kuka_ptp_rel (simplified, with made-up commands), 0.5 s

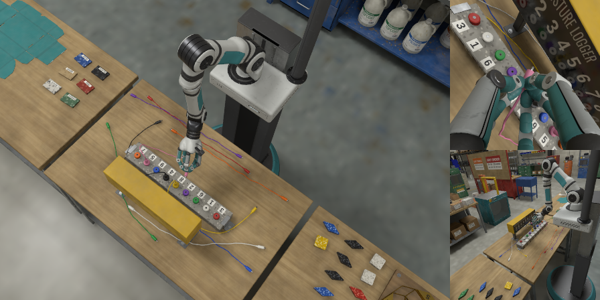R joints 10 42 143 -33 -49 105, 483 30 210, 63 30 -72, 20 -95 -23, 8, tips 0 -12 145, 9 -4 143, 7 9 144, -6 11 145, -11 -6 144. Torso joints 935. Base. Camera 1022 525 1965, -37 -22 -90, -61 79 6

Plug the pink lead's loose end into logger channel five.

PTP_REL {A1 -8.25, A2 5.79, A3 -9.26, A4 28.02, A5 2.65, A6 3.89}
GRIP(0.0)
